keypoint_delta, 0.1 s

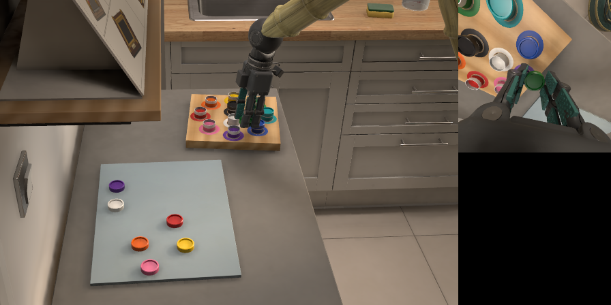R 78 880 1459, -15 99 -5, 32 0 -95, 35. Camera 1833, 2 56 83, 100 -3 0

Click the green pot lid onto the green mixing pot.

R516500553504499467482499532
